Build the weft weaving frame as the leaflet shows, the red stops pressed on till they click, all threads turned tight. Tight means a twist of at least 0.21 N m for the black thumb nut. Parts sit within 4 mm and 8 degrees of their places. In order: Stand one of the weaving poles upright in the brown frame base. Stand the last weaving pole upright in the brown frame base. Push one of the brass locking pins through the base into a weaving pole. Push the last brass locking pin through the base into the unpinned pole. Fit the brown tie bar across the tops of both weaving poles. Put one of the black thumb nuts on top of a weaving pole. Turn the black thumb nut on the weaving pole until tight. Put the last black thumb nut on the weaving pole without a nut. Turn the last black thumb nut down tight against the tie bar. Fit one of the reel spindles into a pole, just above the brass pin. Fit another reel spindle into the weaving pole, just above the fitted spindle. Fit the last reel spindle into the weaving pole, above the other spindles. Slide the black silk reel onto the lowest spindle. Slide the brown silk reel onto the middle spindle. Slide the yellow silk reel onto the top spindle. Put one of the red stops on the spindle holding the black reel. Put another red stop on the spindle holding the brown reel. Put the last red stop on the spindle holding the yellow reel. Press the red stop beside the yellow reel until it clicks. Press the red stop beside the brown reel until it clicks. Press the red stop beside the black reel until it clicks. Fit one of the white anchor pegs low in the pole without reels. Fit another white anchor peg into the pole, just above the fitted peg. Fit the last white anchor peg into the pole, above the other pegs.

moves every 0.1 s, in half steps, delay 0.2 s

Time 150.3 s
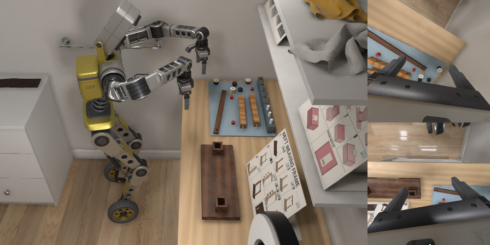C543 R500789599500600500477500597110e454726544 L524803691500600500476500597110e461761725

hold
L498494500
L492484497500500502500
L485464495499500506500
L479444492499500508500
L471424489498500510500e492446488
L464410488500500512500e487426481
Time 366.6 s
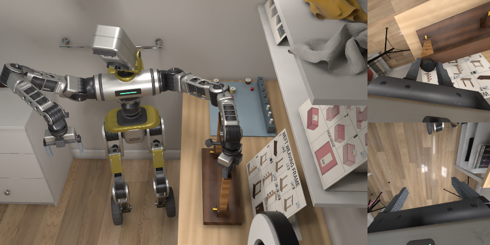C543 R381778500500600500598500518110e329715549 L544782480501600501547499588040e538739550

L500500500500424500500
L500500500500454500500
L500498500500484500500
hold
hold
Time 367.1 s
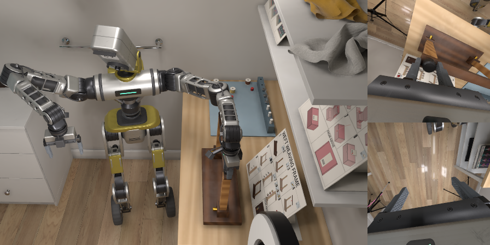C543 R381778500500600500598500518110e329715549 L544782480501600501481499598040e538738550

L500500500500516500460
L500502500500532500500
L500502500500538500500
L500502498500538500500
L500502500500536500500
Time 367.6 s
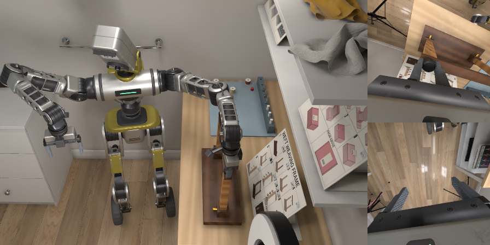C543 R381778500500600500598500518110e329715549 L544781480501600501492499600029e538738550

L500502500500534500500
L500502500500524500500
hold
hold
L500502500500518500500
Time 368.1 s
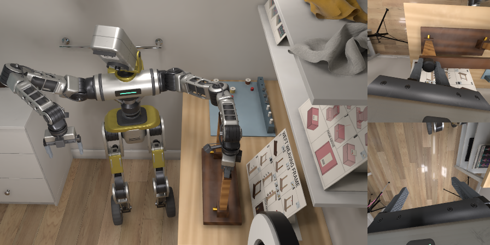C543 R381778500500600500598500518110e329715549 L544781480501600500521499598029e538739551

L500502500500532500500
L500502500502538500500
L500502500502538500500
L500502500502538500500
L500502500500536500500
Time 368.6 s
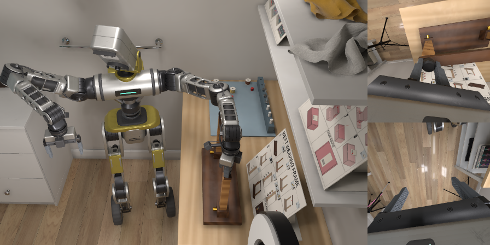C543 R381778500500600500598500518110e329715549 L544781480501600500543499590029e538739551

L500502500500524500500
hold
L500500502502506500500
hold
hold
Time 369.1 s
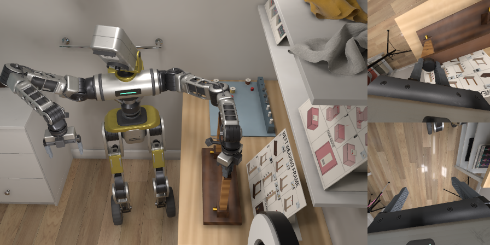C543 R381778500500600500598500518110e329715549 L544781480501600500559500581029e538739551

L500500502500504500518
hold
hold
hold
hold
L500494500
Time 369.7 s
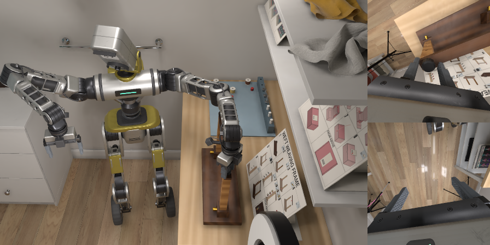C543 R381778500500600500598500518110e329715549 L544781480501600500560500580047e538739551

L500486500
L500474500
L500462502
L496454510498500500500
L491454519494500499500
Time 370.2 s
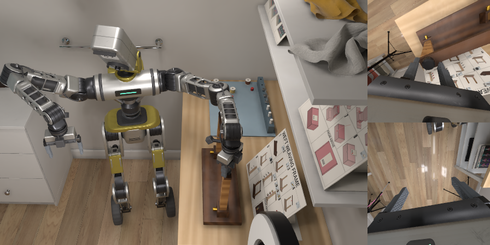C543 R381778500500600500598500518110e329715549 L544777480501600500560500580047e537737550

L485464538494500499500e536478547
L478478555
L475492563502500500500
L473502560506500501500
L480506543506500501500
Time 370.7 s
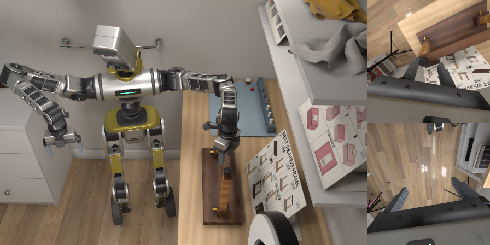C543 R381778500500600500598500518110e329715549 L540768490501600497561502580047e546733562

L487506526506500501500
L494504513
hold
hold
hold
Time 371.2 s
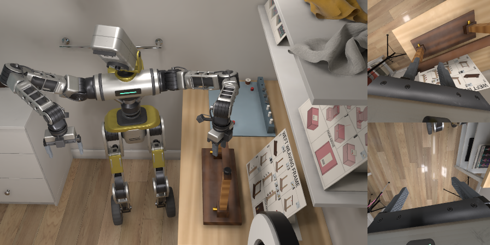C543 R381778500500600500598500518110e329715549 L536769498501600500561499580047e549734566

B500500504
B499500514
B497500528
R502500500 L502500502 B496500541
L504500503500498500500 B495500553
R502500498 L502500502 B494500562
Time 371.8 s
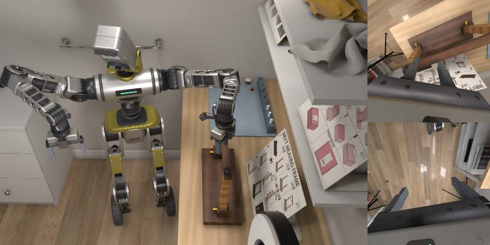C543 R387778498500600500597500524110e333715542 L542769505501600501556499583047e551734576

B494499568
B494499571
R500500500 L500500500 B494500571
B494500568
B494500562
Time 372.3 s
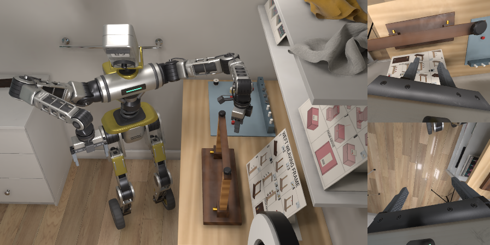C543 R411778493500600500589500545110e348715526 L561769536501600501535499594047e554734604

B495500552
R498500500 B496499541
R498500500 L498500498 B498499528
L499500496 B499500513
R496500499 L499500496 B494500502
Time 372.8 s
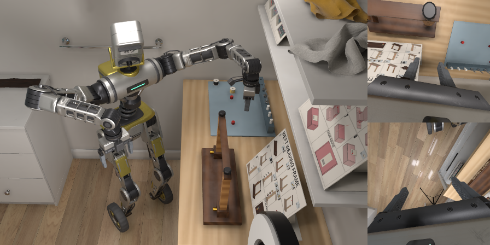C543 R437778495500600500577500564110e368715511 L572769570500600501513499599047e549734636

R498500500 B482500496
B467500495
B454501494
B446501493
B445500492
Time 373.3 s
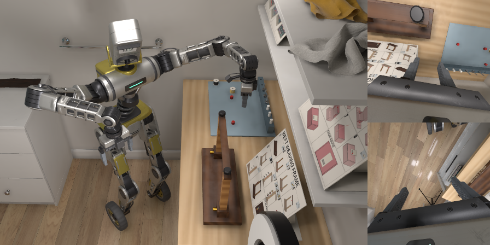C543 R432779500500600500576500564110e362715517 L568769575500600501512498599047e545734641

B450500493
B461500494
B475500496
B490500499
hold
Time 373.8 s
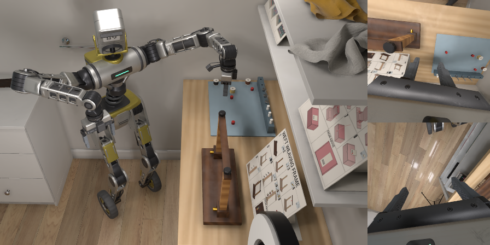C543 R410778523500600499578500562110e340715542 L547769595501600501515499599047e526734661

hold
hold
hold
hold
hold
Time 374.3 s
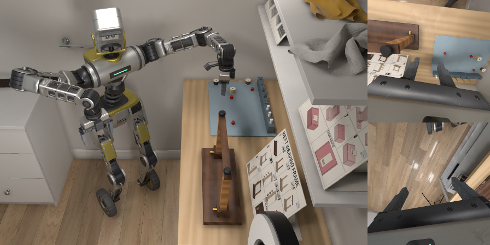C543 R410778523500600500578500562110e340715542 L547769595501600501515499599047e526734661

L500502500
R500510500e500510500 L500510500e500510500
R500526500e500526500 L500526500e500526500
R500542500e500538500 L500540500e500540500
R500548500e500544498 L500548500e502544502
R500548500e500542498 L500548500e502544502
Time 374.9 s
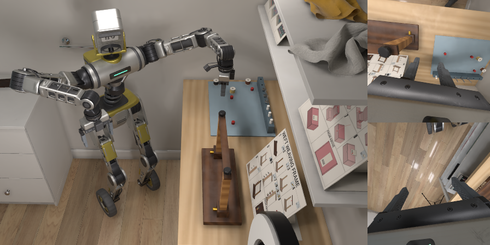C543 R409781523500600500578500562110e340718542 L547772595501600501515499599047e526737661

R500542500e500540500 L500542500e500540500
R500528500e500538502 L500528500e498534498
R500510500e500522502 Le498518498
hold
hold
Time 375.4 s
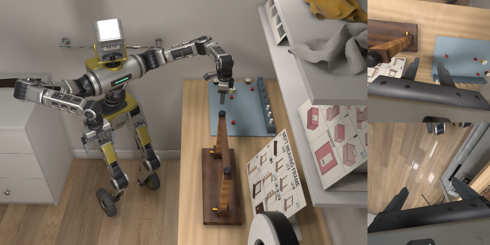C543 R409793523500600500578500562110e340730542 L547784595500600501515499599047e526749661

hold
hold
L503504505498496500495
L508504510496492501500
L517508517493484503500
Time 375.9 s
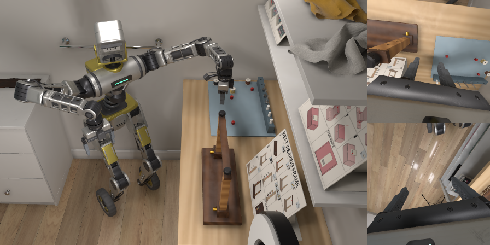C543 R409793523500600500578500562110e340730542 L547784595501600501515499599047e526749661

L524512525491476505500
L531514532489470504500
L534514536487466504500
L536516537487464506500
L536516537487464506500
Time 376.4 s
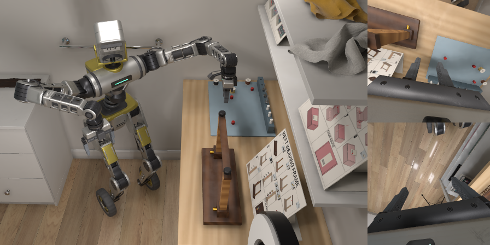C543 R409793523500600500578500562110e340730542 L553786602498600493493507600042e527753671

L538516537487464504500
L538516537487464504500
L538516539487464506500
L538516539485464505500
L538514537485464504500
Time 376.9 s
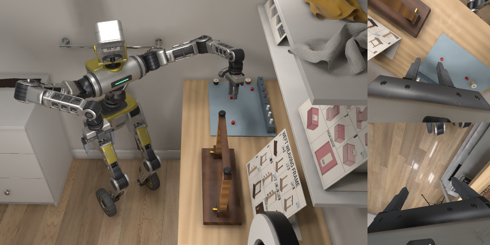C543 R409793523500600500578500562110e340730542 L563791612499598479459518590042e527759683

L536516537487464504500
L537518535487464506500
L537518535487464506500
L536518537487464504500
L536518537487464504500
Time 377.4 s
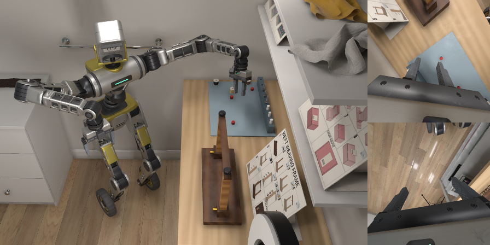C543 R409793523500600500578500562110e340730542 L574795623503594466430526567042e524764693

L536518537485464505500
L536518537485464505500
L536518537487464506500
L537518535487464504500
L537518535487464504500
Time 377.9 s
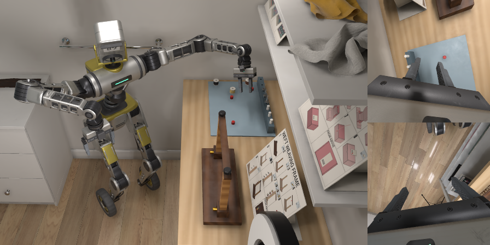C543 R409793523500600500578500562110e340730542 L583800632512590457412529538042e522768699

L538518539487464506500
L538518539487464506500
L536518537487464504500
L536518539487464504500
L536518541487464504500
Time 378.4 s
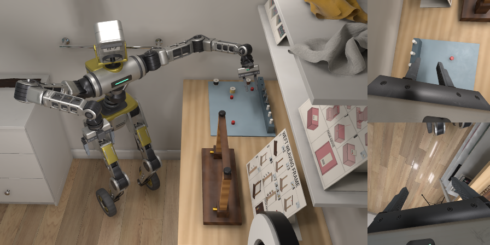C543 R409793523500600500578500562110e340730542 L594805643524584452404527499042e518771705

L536520541487464504500
L534520540487464506500
L533520542487464506500
L533520542487464504500
L533520542487464504500
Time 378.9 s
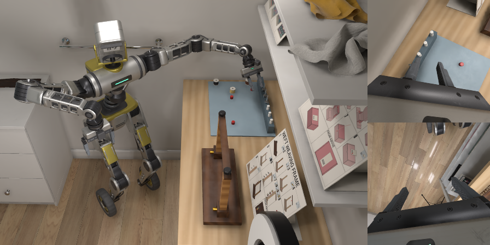C543 R409793523500600500578500562110e340730542 L602810654536580452408521466042e517773708

L531520542487464504500
L533520542489464504500
L533520542489464506500
L531522542487464506500
L530524540487466504500
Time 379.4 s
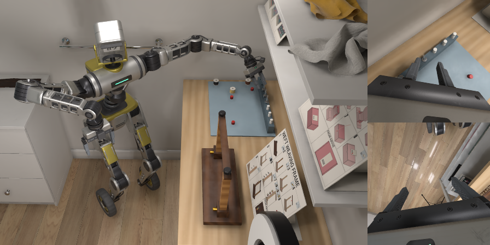C543 R409793523500600500578500562110e340730542 L612816667550576458427510432042e516773709

L525528533491472503500
L520530526493478503500
L511526516496486501500
L505520509
L502512502500498500500
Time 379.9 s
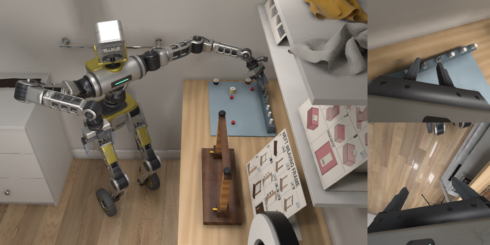C543 R409793523500600500578500562110e340730542 L619823676557575465447500415042e517774708

hold
hold
hold
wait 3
L500504500
L500510498
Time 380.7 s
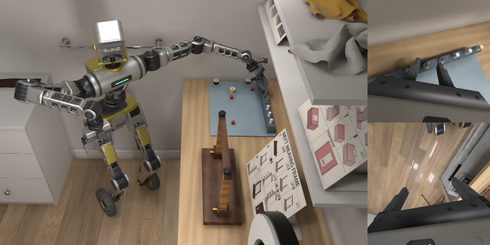C543 R409793523500600500578500562110e340730542 L619826677558574466449500414042e517774707

L503520496
L505528497
L507538497
L507542495
L507538495
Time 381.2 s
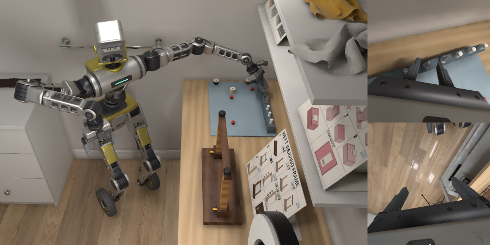C543 R409793523500600500578500562110e340730542 L620831676558574466449500414042e518774705

L505532497500502498500
L502522498
L502514498500500500500
hold
hold
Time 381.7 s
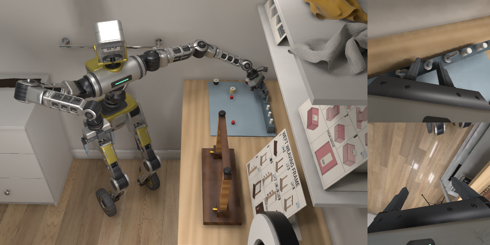C543 R409793523500600500578500562110e340730542 L621840675558574466449500414042e521777700

hold
L500500500500500500460
L500500500500500500460
L500500500500500500473
hold
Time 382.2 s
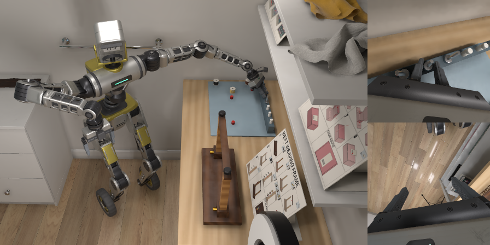C543 R409793523500600500578500562110e340730542 L622840675558574466449500414021e522777700

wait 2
L500492500
L500480500
L500462500
L500448500
L496436497
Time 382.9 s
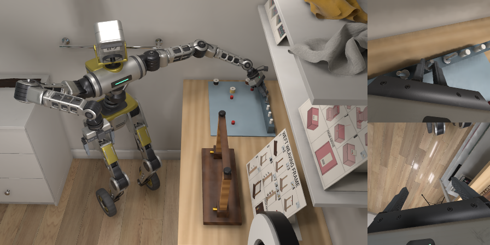C543 R409793523500600500578500562110e340730542 L622837675558574466449500414020e521776701

L493434495502504498500
L485444483507508495500
L475460471513514494500
L463476457518520491500
L454488447520524487500
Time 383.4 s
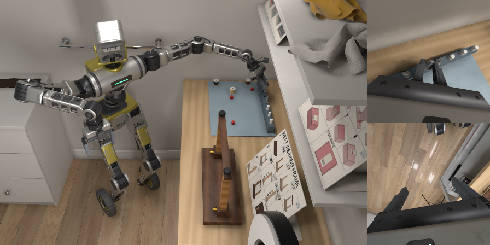C543 R409793523500600500578500562110e340730542 L618820671558574466444506418020e517773708

L451496445522528488500
L449498444522528488500
L447500442524528488500
L447498442525528486500
L449498442523528486500
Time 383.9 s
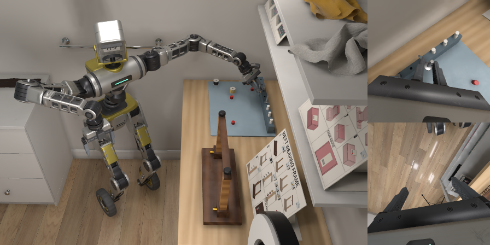C543 R409793523500600500578500562110e340730542 L606819658559574468429528435020e513774713

L449498442522528488500
L447498442524528488500
L447500442525526486500
L447498444523526486500
L447496444525526486500
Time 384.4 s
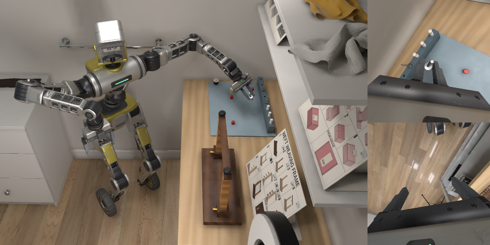C543 R409793523500600500578500562110e340730542 L590818640560574470421552468020e513773713

L445498446525526486500
L445498446525526484500
L445498446525526484500
L445498446525524484500
L446498446523524484500
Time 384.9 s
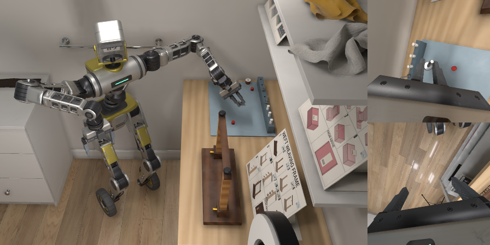C543 R409793523500600500578500562110e340730542 L577817626563572472425566499020e516773709

Re500500500 L446498446523526486500e523492459
L445498446525526486500
L445494444525526484500
L443500443525526484500
L443498443523526484500
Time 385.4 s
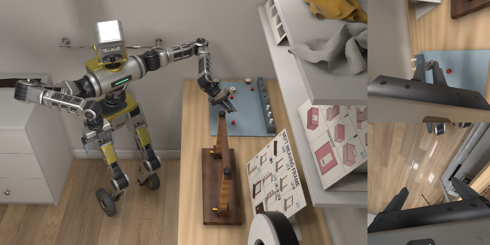C543 R409793523500600500578500562110e340730542 L560817609567569473441572536020e524772696

L443500441523526484500
L442500439523526484500
L442500439523526484500
L441500441523526484500e509486414
L442498439523526484500
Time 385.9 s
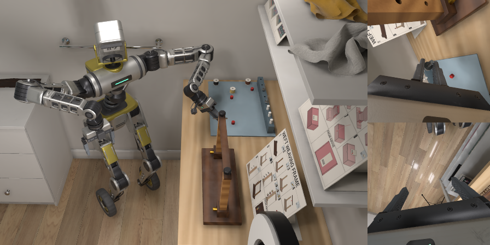C543 R409793523500600500578500562110e340730542 L544816592571564471465568564020e530770675

L444498439523526484500
L446500440521526483500
L451502443521524483500
L466504453517520487500
L482506462512514492500
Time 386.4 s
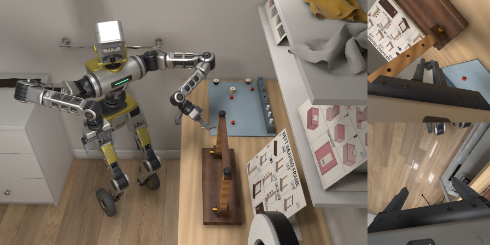C543 R409793523500600500578500562110e340730542 L531816577573560467490557582020e530768656

L496506477507508495500
L504504489504504499500
L505502497
hold
L500500500
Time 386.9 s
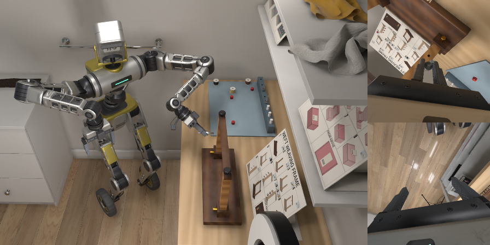C543 R409793523500600500578500562110e340730542 L528817570573559465501549587020e528767646

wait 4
L500504498
L501510494
L502518490
L502526486
L505530485498502500500
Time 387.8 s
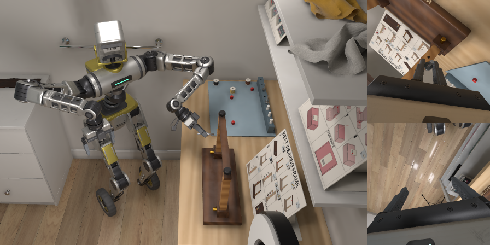C543 R409793523500600500578500562110e340730542 L528820568573559465501550587020e528768645

L507532485
L506526487
L506518489
L505510495
L504504499
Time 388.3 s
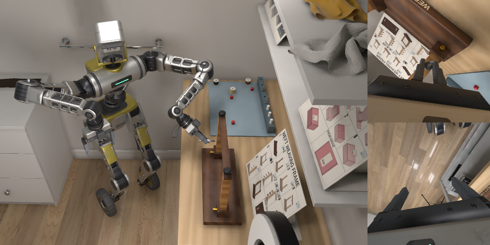C543 R409793523500600500578500562110e340730542 L530827565573559464502550586020e527772642

hold
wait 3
L502500500
L504500501
L506500499
L508498499
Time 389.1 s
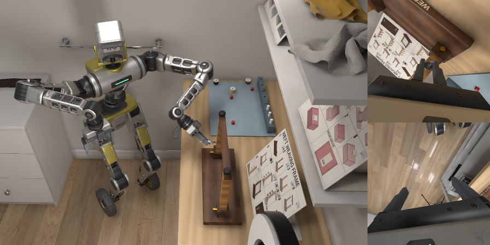C543 R409793523500600500578500562110e340730542 L531828564573559464502550586020e527772642

L508498499
L508500499
L508500499
L508500499
L510500500
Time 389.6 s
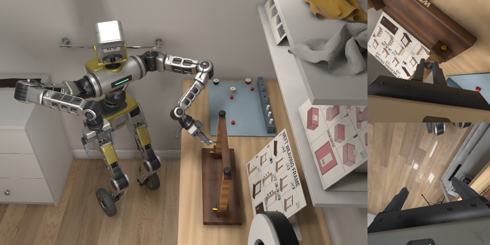C543 R409793523500600500578500562110e340730542 L533828564573559464502550586020e527772643

L510500500
L510500500
L510500500
L510500500
L510498500
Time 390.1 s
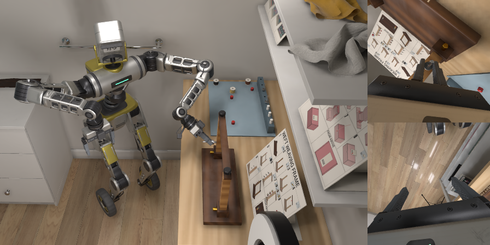C543 R409793523500600500578500562110e340730542 L536828564573559464502550586020e528772644

L510498500
L510500500
L510500500
L508500499
L500500500
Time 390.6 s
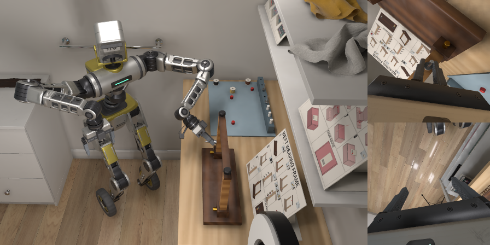C543 R409793523500600500578500562110e340730542 L538828564573559464502550586020e528772645

hold
hold
hold
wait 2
L500500500500500500521
hold
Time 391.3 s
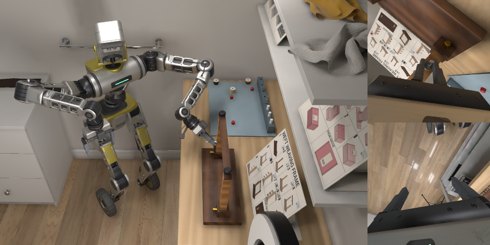C543 R409793523500600500578500562110e340730542 L538828564573559464502550586020e528772645

hold
hold
L498500500
L492498501
L484498501
L469494505
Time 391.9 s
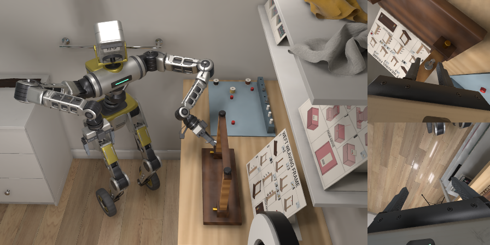C543 R409793523500600500578500562110e340730542 L538827564573559464502550586041e528772645

L454492506
L448490509
L451490514500498500500
L469490525493492503500
L497488538488484508500
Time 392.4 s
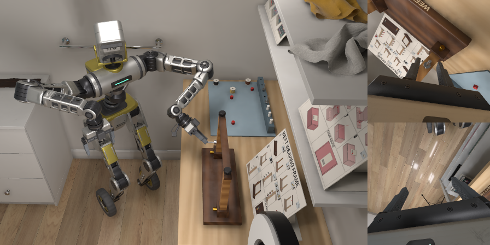C543 R409793523500600500578500562110e340730542 L526825566573558464502550586041e527772641

L533486556484478511500
L559486569477472514500
L574484576475468516500
L578484579475468516500
L580484579475468516500
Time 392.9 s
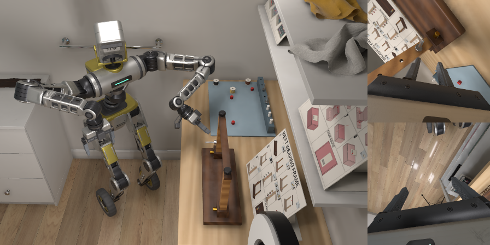C543 R409793523500600500578500562110e340730542 L535821583574561470477564574041e530772660

L580486579473466516500
L578486579473466514500
L574490578475466514500
L570492575475466514500
L568494573474466512500
